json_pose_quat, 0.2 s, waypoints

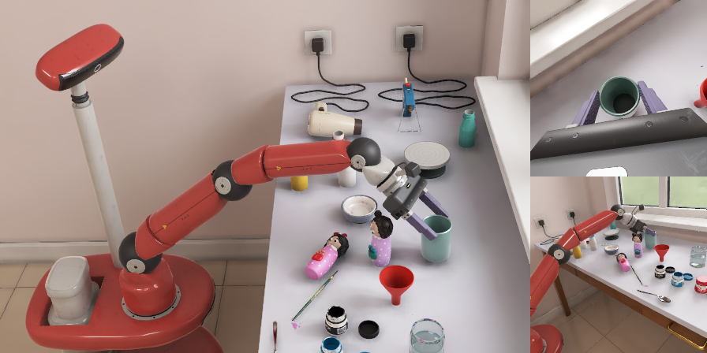R 813 -185 860, 70 -34 -62, -44 -90 0, 66. Camera 618 -1492 1942, -11 81 -58, 99 7 -8
{"arm": {"position": [0.813, -0.185, 0.860], "rotation": [0.095, 0.878, -0.204, 0.423], "gripper": 0.066}}

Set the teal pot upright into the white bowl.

{"arm": {"position": [0.789, -0.163, 0.894], "rotation": [0.095, 0.865, -0.203, 0.449], "gripper": 0.060}}
